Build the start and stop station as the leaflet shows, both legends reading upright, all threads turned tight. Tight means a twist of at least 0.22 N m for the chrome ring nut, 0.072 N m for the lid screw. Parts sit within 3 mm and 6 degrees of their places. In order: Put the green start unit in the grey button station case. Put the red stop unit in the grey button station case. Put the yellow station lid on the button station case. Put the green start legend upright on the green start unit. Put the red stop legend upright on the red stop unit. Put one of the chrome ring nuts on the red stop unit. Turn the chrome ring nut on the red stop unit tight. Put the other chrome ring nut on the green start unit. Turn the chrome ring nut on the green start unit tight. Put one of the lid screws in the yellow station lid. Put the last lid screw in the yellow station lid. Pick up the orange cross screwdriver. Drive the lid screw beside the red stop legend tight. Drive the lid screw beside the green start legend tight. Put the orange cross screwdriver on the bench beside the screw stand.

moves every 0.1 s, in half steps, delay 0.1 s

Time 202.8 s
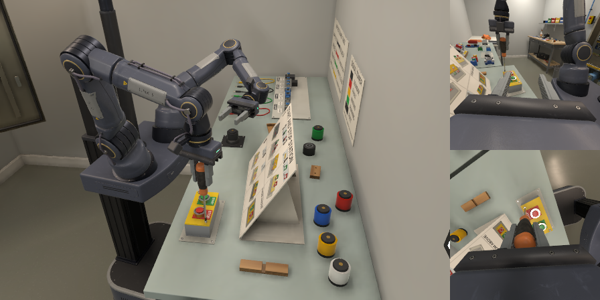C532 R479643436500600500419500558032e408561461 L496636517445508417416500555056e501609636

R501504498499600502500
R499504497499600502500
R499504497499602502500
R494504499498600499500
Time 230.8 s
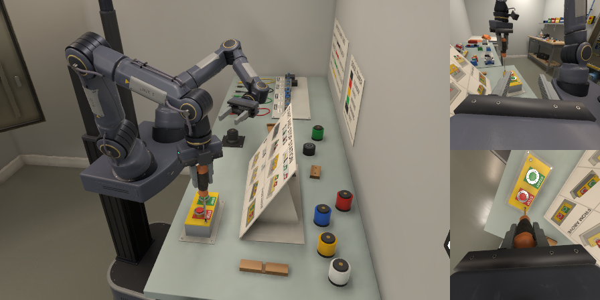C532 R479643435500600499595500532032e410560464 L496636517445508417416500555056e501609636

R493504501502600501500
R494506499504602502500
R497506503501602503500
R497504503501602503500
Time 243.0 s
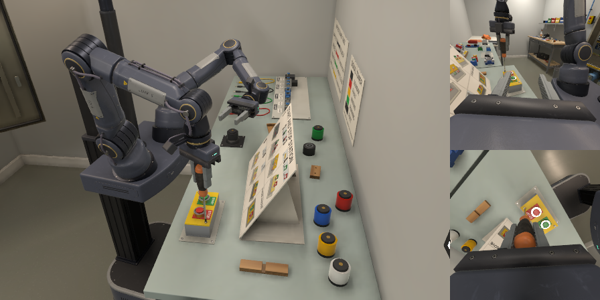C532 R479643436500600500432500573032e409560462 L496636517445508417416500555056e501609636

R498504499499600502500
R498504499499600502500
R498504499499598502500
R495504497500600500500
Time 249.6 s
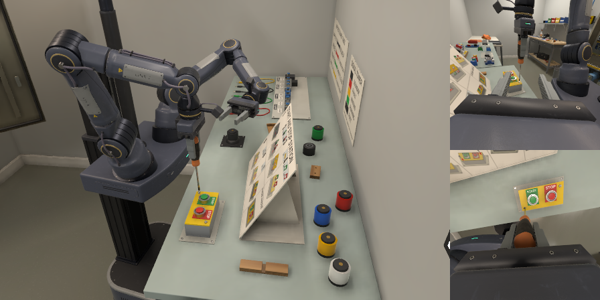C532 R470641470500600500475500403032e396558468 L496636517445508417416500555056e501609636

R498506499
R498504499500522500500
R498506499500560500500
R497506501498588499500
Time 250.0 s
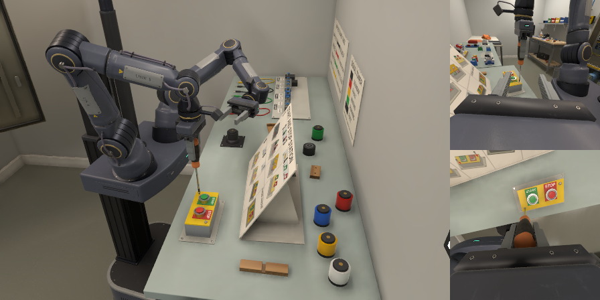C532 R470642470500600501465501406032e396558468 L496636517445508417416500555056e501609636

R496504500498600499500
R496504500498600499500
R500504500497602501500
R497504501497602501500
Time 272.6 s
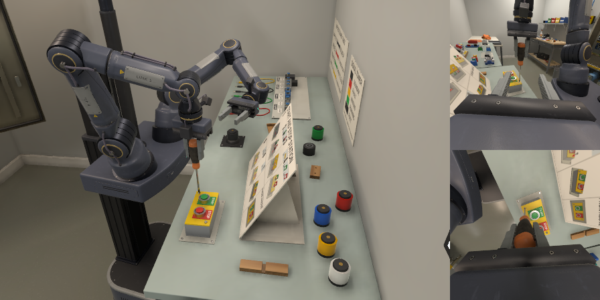C532 R471643470500600500587500451032e397558468 L496636517445508417416500555056e501609636

R496504500500598500500
R496504500500598500500
R496504500500572500500
R498504499500532500500
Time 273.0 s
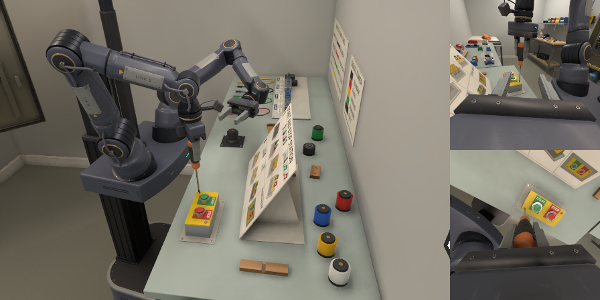C532 R470643470500600501536500407032e396558468 L496636517445508417416500555056e501609636

hold
hold
R497494501
R497488503498492499500
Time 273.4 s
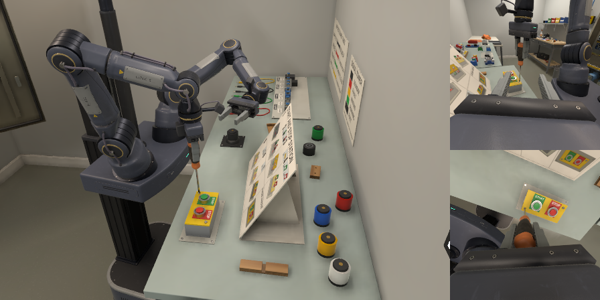C532 R470643470500600501529501404032e397558468 L496636517445508417416500555056e501609636

R499490502498456499500
R500494500500416500500
R501498498502394501500
R499498502500392500500
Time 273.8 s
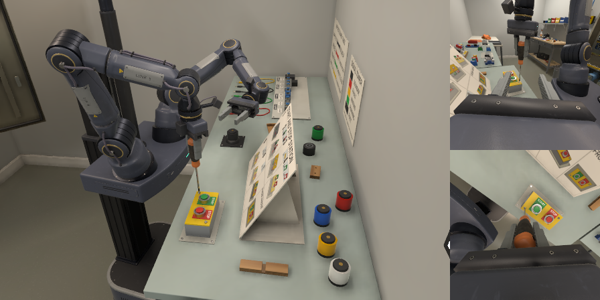C532 R471642470500600500563500422032e396558468 L496636517445508417416500555056e501609636

R499498502500388500500
R499498502500390500500
R502500501502390501500
R502500501502390501500
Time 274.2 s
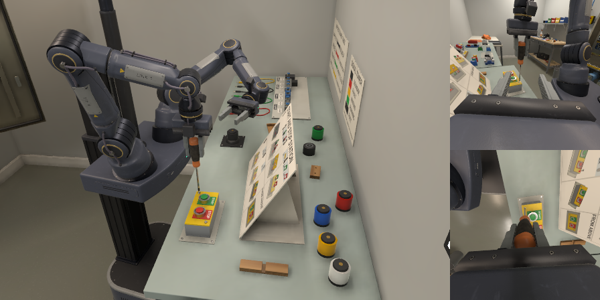C532 R471642470500600500599500490032e397558468 L496636517445508417416500555056e501609636

R497498501501390498500
R495498502501390498500
R497498503500390500500
R497500501500390500500
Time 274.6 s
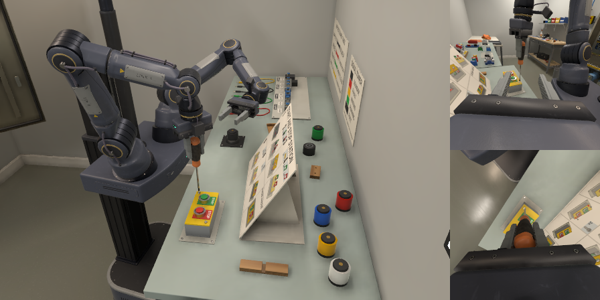C532 R471642471500600500577500564032e397558468 L496636517445508417416500555056e501609636

R499500502500392500500
R497498503500390500500
R497498503500388500500
R497498503500388500500
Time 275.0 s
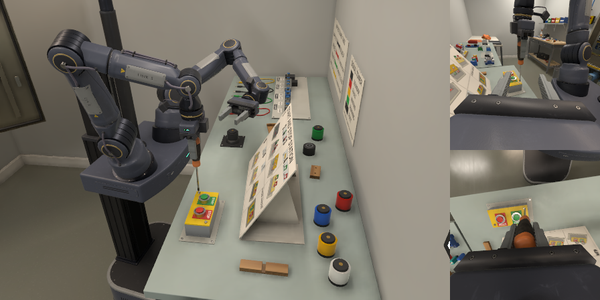C532 R471642471499600500509500600032e397558468 L496636517445508417416500555056e501609636

R497498503500392500500
R496498500500392500500
R494500499501390498500
R494500499501390498500
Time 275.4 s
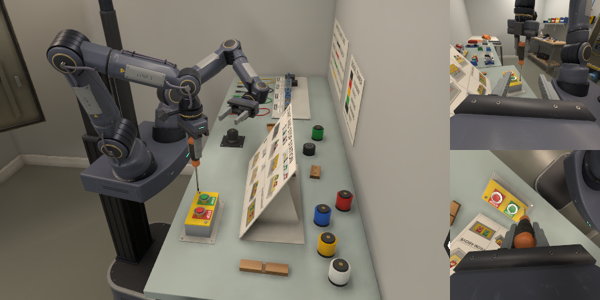C532 R471642471499600499437500577032e397558468 L496636517445508417416500555056e501609636

R496498500500390500500
R496498498500392500500
R498498499500390500500
R498498499500398500500
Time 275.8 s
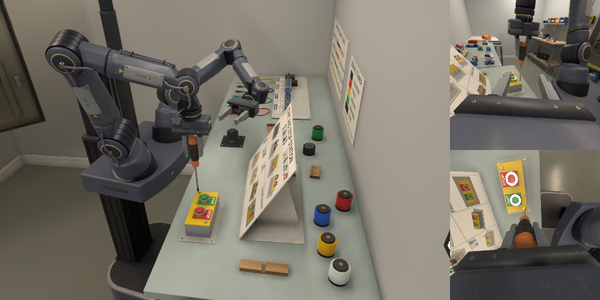C532 R470642471500600500400500509032e396558468 L496636517445508417416500555056e501609636

R498498499500436500500
R498498499500476500500
hold
hold
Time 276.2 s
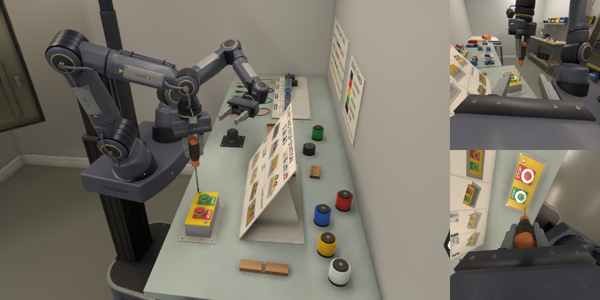C532 R470642471500600500404500471032e396558468 L496636517445508417416500555056e501609636

R497502501
R500510500
R500512500
R500510500
R498506499500520500500
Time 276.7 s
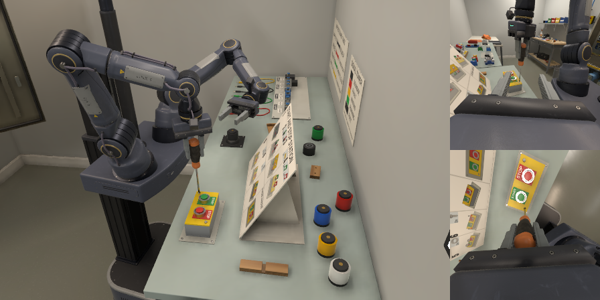C532 R471643471500600500404500471032e397558468 L496636517445508417416500555056e501609636

R498506499500558500500
R498504499500588500500
R498504499500600500500
R496504498500602500500
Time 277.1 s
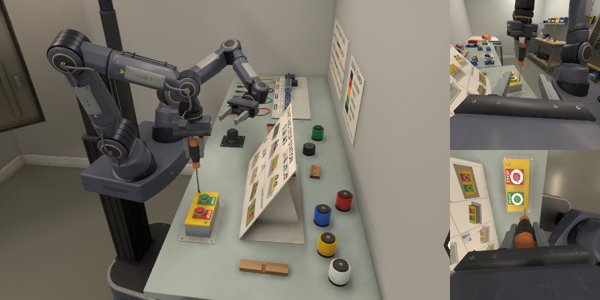C532 R471643471500600500401500514032e397558468 L496636517445508417416500555056e501609636

R496504500498602499500
R499504502497600501500
R498504499499600502500
R496504498500602500500
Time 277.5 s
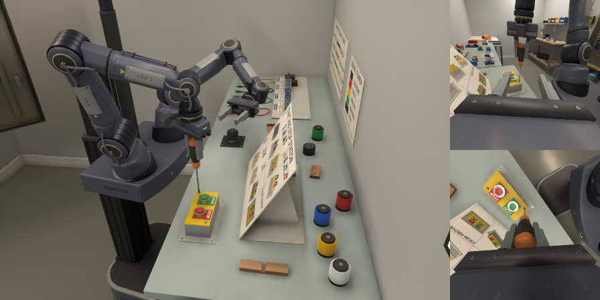C532 R471643471500600499434501575032e397558468 L496636517445508417416500555056e501609636

R496504498500604500500
R498504499499600502500
R497506497501602503500
R495504497500602500500
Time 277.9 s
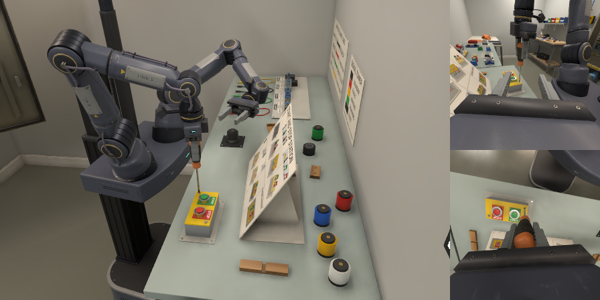C532 R471643471500600500499500600032e397558468 L496636517445508417416500555056e501609636

R494504499500600500500
R496504500499600502500
R496506498501602503500
R496506498501602503500
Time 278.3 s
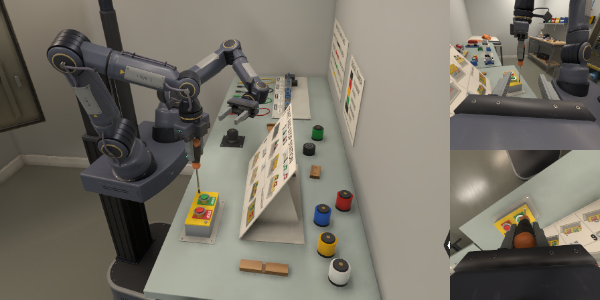C532 R471643470500600500565500576032e397558468 L496636517445508417416500555056e501609636

R496504498501600503500
R495504502499602502500
R493504501500600500500
R493506501500600500500
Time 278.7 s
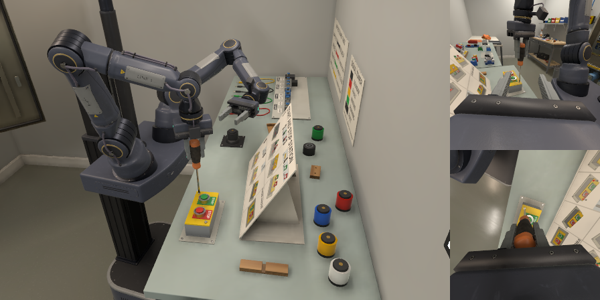C532 R471643470500600500599500516032e397558468 L496636517445508417416500555056e501609636

R494504499502602501500
R494504499502600501500
R494506499502602501500
R497504501501604503500
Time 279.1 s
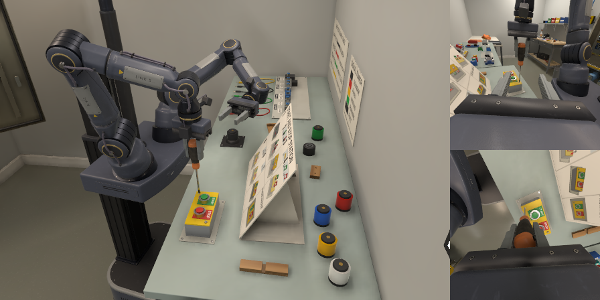C532 R470643470501600500585499447032e396558468 L496636517445508417416500555056e501609636

R496504505499600502500
R497504503499594502500
R495504502500556500500
R497504501502524501500
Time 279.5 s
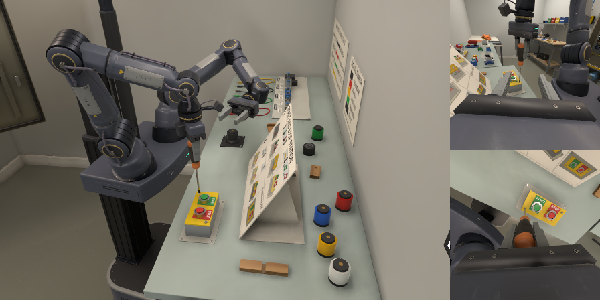C532 R470643470500600500535500406032e396558468 L496636517445508417416500555056e501609636

hold
hold
R498494499
R497490503500492500500
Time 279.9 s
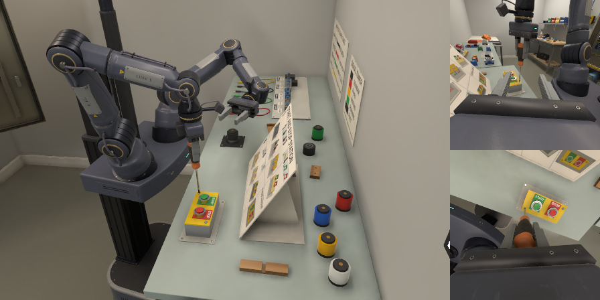C532 R470643470500600500530500405032e397558468 L496636517445508417416500555056e501609636

R493490501501456498500
R494494499501416498500
R499498497502396501500
R500500500500392500500
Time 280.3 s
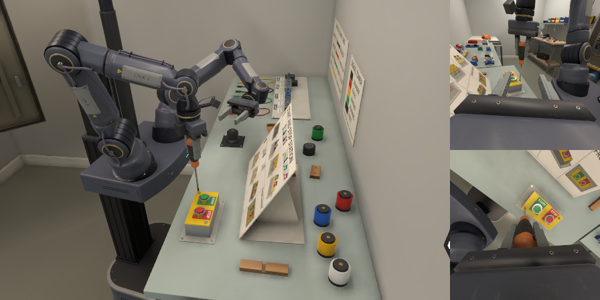C532 R470642470501600500565500424032e395558468 L496636517445508417416500555056e501609636

R500498500500390500500
R500498500500388500500
R500498500500388500500
R499498502500390500500
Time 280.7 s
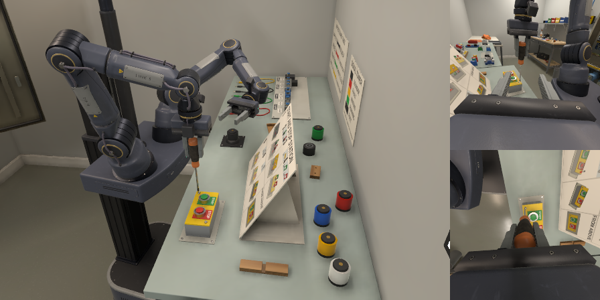C532 R470642470500600500600500492032e396558468 L496636517445508417416500555056e501609636

R499498502500392500500
R497498501500392500500
R497500501500392500500
R497500501500392500500
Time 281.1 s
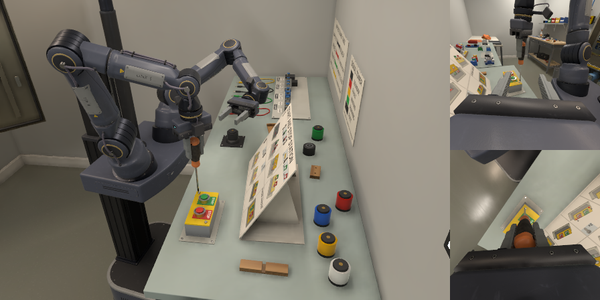C532 R471642470500600500577500564032e396558468 L496636517445508417416500555056e501609636

R497498501500388500500
R497498501500390500500
R497498501500390500500
R499500502500390500500
